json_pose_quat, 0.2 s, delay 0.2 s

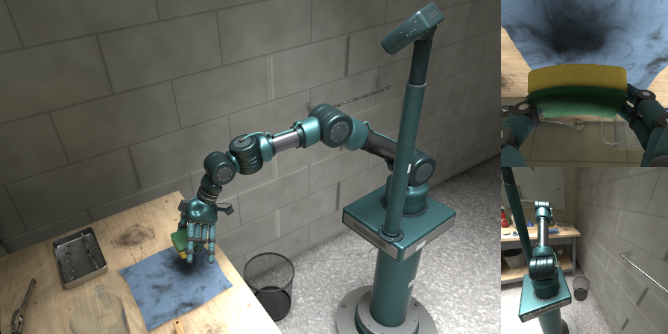R 159 845 1015, 8 52 -85, -99 11 -3, 76, tips 0 -52 144, 35 101 131, 12 43 147, -12 41 147, -35 101 131. Camera -678 1116 1826, 71 -43 -56, -56 -82 -7
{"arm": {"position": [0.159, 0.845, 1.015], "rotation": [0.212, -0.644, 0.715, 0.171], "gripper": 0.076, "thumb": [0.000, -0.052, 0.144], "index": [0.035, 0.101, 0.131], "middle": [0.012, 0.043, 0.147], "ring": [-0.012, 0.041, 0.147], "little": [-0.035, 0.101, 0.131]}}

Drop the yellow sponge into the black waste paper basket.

{"arm": {"position": [0.166, 0.832, 1.015], "rotation": [0.208, -0.639, 0.722, 0.162], "gripper": 0.062, "thumb": [0.000, -0.049, 0.145], "index": [0.035, 0.101, 0.130], "middle": [0.012, 0.041, 0.146], "ring": [-0.012, 0.038, 0.147], "little": [-0.035, 0.101, 0.130]}}
